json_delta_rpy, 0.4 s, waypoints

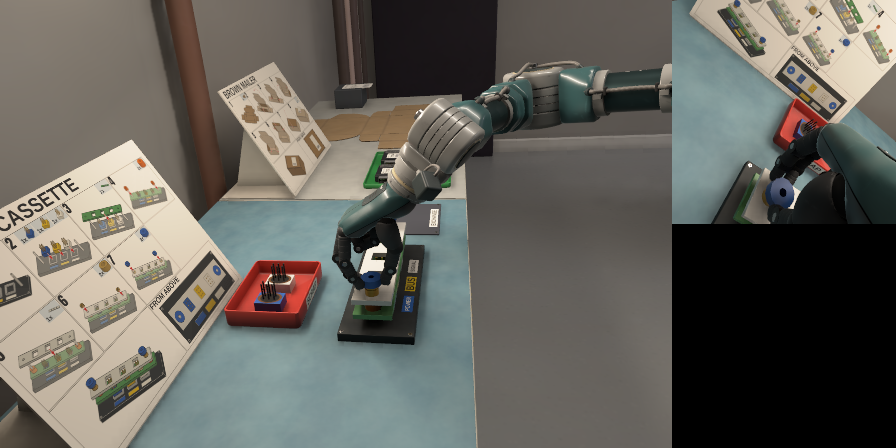R 614 -59 941, 0 0 -100, 100 -7 0, 20, tips 11 28 124, 24 60 125, 7 65 126, -10 42 56, -22 42 51. Base. Camera 543 587 1325, 16 -90 -42, -99 -13 -9

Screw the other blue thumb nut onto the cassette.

{"arm": {"position": {"x": 0.0, "y": -1.6, "z": 0.1}, "rotation": {"roll": -0.4, "pitch": 0.2, "yaw": -21.6}, "grip": 0.06, "thumb": {"thumb_x": 11.9, "thumb_y": 21.4, "thumb_z": -7.2}, "index": {"index_x": -1.7, "index_y": -6.0, "index_z": -2.1}, "middle": {"middle_x": -1.0, "middle_y": -12.7, "middle_z": -5.2}, "ring": {"ring_x": -0.1, "ring_y": 0.2, "ring_z": -0.1}, "little": {"little_x": 0.4, "little_y": -0.2, "little_z": 0.1}}, "base": {"forward": -0.5, "left": -0.4, "turn_left": 0.0}}
